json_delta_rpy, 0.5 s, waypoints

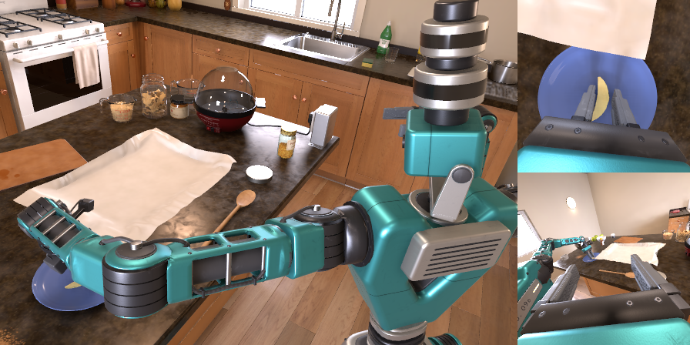R 320 -86 334, 20 98 -7, 98 -21 -4, 94. L 279 634 22, 25 -24 -94, -70 -72 0, 31. Camera -408 508 700, 80 -29 -53, -28 -96 9

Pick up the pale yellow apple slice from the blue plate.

{"right": {"position": {"x": 0.1, "y": 0.2, "z": 0.1}}, "left": {"position": {"x": 0.1, "y": 0.0, "z": 0.0}, "grip": 0.24}}
